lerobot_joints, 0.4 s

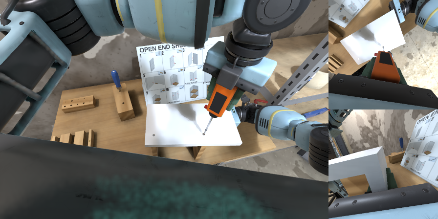R joints 70 25 -109 41 12 84 50, 482 -114 105, -17 99 3, 99 17 0, 18. L joints 111 -1 -84 91 102 -96 64, 347 -89 352, 0 1 -100, -50 -87 -1, 42. Torso joints 511. Base. Head 9 53. Camera 95 11 627, 59 9 -80, 15 -99 0
{"right_j1.pos": 70.5, "right_j2.pos": 24.7, "right_j3.pos": -108.7, "right_j4.pos": 40.6, "right_j5.pos": 12.4, "right_j6.pos": 84.3, "right_j7.pos": 49.8, "right_grip.pos": 16, "left_j1.pos": 110.8, "left_j2.pos": -1.1, "left_j3.pos": -83.6, "left_j4.pos": 91.0, "left_j5.pos": 101.8, "left_j6.pos": -96.4, "left_j7.pos": 63.6, "left_grip.pos": 38, "t1.pos": 510.7, "forward.pos": 0.0, "left.pos": 0.0, "turn_left.pos": 0.0, "pan.pos": 8.5, "tilt.pos": 53.2}

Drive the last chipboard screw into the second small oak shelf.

{"right_j1.pos": 70.2, "right_j2.pos": 24.7, "right_j3.pos": -108.7, "right_j4.pos": 40.5, "right_j5.pos": 12.3, "right_j6.pos": 84.4, "right_j7.pos": 49.1, "right_grip.pos": 1, "left_j1.pos": 110.0, "left_j2.pos": -1.0, "left_j3.pos": -84.3, "left_j4.pos": 91.6, "left_j5.pos": 100.8, "left_j6.pos": -95.7, "left_j7.pos": 63.9, "left_grip.pos": 29, "t1.pos": 510.6, "forward.pos": -0.1, "left.pos": 0.1, "turn_left.pos": 0.0, "pan.pos": 8.5, "tilt.pos": 53.2}
